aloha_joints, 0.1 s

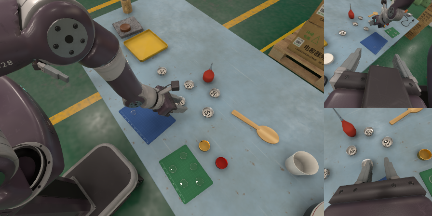R joints 0 22 69 78 -148 35 -8, 505 -253 67, 64 -30 -71, -42 -91 0, 36. L joints 21 13 52 125 -83 -65 -3, 307 68 198, 34 -83 -44, -89 -44 13, 94. Torso joints 755. Camera 233 -453 627, 33 38 -87, 69 -72 -5
[0.359, 0.225, 0.902, 2.188, -1.456, -1.128, -0.046, 1.00, -0.007, 0.391, 1.204, 1.362, -2.591, 0.617, -0.140, 0.38, 0.755]

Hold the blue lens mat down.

[0.360, 0.223, 0.901, 2.189, -1.456, -1.127, -0.045, 1.00, -0.132, 0.313, 1.263, 1.460, -2.536, 0.675, -0.086, 0.38, 0.755]
